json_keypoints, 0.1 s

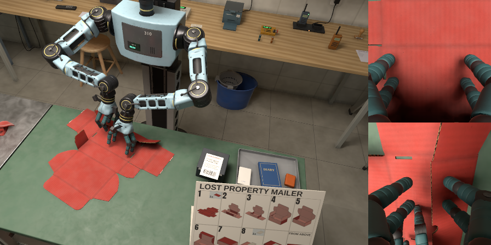R 411 -64 871, 22 -5 -97, -95 22 -23, 39, tips 18 -30 131, 19 26 132, -19 26 131, -19 -30 131. L 486 39 845, 41 -10 -91, -23 -97 0, 90, tips 19 53 131, 19 -53 131, -19 -54 131, -19 54 131. Base. Camera 1155 528 1882, -65 -19 -74, -33 94 5
{"right": {"points": [384.7, -57.9, 987.4, 439.4, -70.7, 877.3, 383.2, -57.6, 863.8], "thumb": [18.3, -29.6, 130.6], "index": [18.6, 25.8, 131.6], "middle": [-18.6, 26.2, 131.1], "ring": [-18.6, -29.6, 131.1]}, "left": {"points": [436.8, 50.1, 953.4, 473.8, -14.7, 844.7, 498.5, 92.1, 844.7], "thumb": [18.5, 52.8, 131.0], "index": [18.6, -53.0, 131.1], "middle": [-18.6, -53.6, 131.3], "ring": [-18.6, 53.6, 131.3]}, "base": [0.0, 0.0, 0.000]}

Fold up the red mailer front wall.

{"right": {"points": [384.0, -57.5, 983.4, 433.9, -68.7, 872.7, 393.7, -59.2, 861.9], "thumb": [18.3, -30.0, 130.7], "index": [18.6, 18.0, 131.1], "middle": [-18.6, 20.2, 131.1], "ring": [-18.6, -30.2, 131.1]}, "left": {"points": [435.9, 49.2, 949.5, 472.7, -15.7, 840.8, 498.0, 90.8, 840.9], "thumb": [18.5, 52.5, 131.2], "index": [18.6, -52.9, 131.2], "middle": [-18.6, -47.9, 132.4], "ring": [-18.6, 51.5, 132.1]}, "base": [0.2, 0.0, 0.000]}
